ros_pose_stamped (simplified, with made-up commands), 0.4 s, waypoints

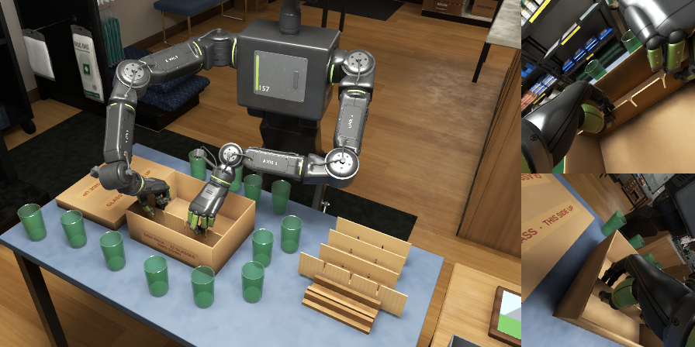R 481 -250 81, -2 14 -99, -98 18 5, 17, tips 15 31 125, 24 63 125, 6 63 125, -10 40 66, -22 39 59. L 504 -98 81, 8 -7 -99, -97 24 -9, 5, tips 14 -37 124, 23 -57 125, 6 -58 125, -10 -41 60, -22 -40 55. Base. Camera 1361 344 981, -77 -24 -60, -32 95 3
right_pose: {position: {x: 0.4808, y: -0.2495, z: 0.0808}, orientation: {x: -0.639, y: 0.766, z: 0.061, w: 0.037}}
right_gripper: {position: 0.0166}
right_thumb: {thumb_x: 0.0153, thumb_y: 0.0311, thumb_z: 0.1246}
right_index: {index_x: 0.0237, index_y: 0.0627, index_z: 0.1254}
right_middle: {middle_x: 0.0062, middle_y: 0.0626, middle_z: 0.1252}
right_ring: {ring_x: -0.0098, ring_y: 0.0401, ring_z: 0.0658}
right_little: {little_x: -0.0215, little_y: 0.0392, little_z: 0.0594}
left_pose: {position: {x: 0.5040, y: -0.0980, z: 0.0807}, orientation: {x: -0.615, y: 0.786, z: -0.051, w: 0.012}}
left_gripper: {position: 0.0054}
left_thumb: {thumb_x: 0.0144, thumb_y: -0.0369, thumb_z: 0.1242}
left_index: {index_x: 0.0232, index_y: -0.0570, index_z: 0.1249}
left_middle: {middle_x: 0.0062, middle_y: -0.0575, middle_z: 0.1251}
left_ring: {ring_x: -0.0097, ring_y: -0.0411, ring_z: 0.0602}
left_little: {little_x: -0.0219, little_y: -0.0401, little_z: 0.0545}
base: {forward: 0.0000, left: 0.0000, turn_left: 0.000}

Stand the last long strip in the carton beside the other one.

right_pose: {position: {x: 0.4809, y: -0.2498, z: 0.0806}, orientation: {x: -0.639, y: 0.766, z: 0.061, w: 0.037}}
right_thumb: {thumb_x: 0.0154, thumb_y: 0.0311, thumb_z: 0.1246}
right_index: {index_x: 0.0237, index_y: 0.0628, index_z: 0.1252}
right_middle: {middle_x: 0.0061, middle_y: 0.0628, middle_z: 0.1252}
right_ring: {ring_x: -0.0098, ring_y: 0.0401, ring_z: 0.0659}
right_little: {little_x: -0.0213, little_y: 0.0393, little_z: 0.0594}
left_pose: {position: {x: 0.5044, y: -0.0980, z: 0.0838}, orientation: {x: -0.615, y: 0.786, z: -0.051, w: 0.012}}
left_thumb: {thumb_x: 0.0144, thumb_y: -0.0366, thumb_z: 0.1242}
left_index: {index_x: 0.0233, index_y: -0.0565, index_z: 0.1249}
left_middle: {middle_x: 0.0062, middle_y: -0.0577, middle_z: 0.1251}
left_ring: {ring_x: -0.0097, ring_y: -0.0400, ring_z: 0.0649}
left_little: {little_x: -0.0209, little_y: -0.0391, little_z: 0.0585}
base: {forward: 0.0000, left: 0.0001, turn_left: 0.000}
